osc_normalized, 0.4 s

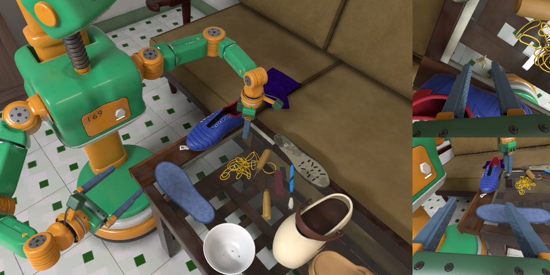R 319 -58 625, -36 89 -27, 92 29 -28, 80. L 295 391 481, 0 0 -100, 60 -80 0, 33. Camera 755 -148 1273, -50 40 -77, 61 79 1

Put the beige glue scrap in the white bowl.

[0.000, 0.000, 0.000, 0.000, 0.000, 0.000, -1.00, 0.004, -0.007, -0.028, 0.000, -0.001, 0.014, 0.18]
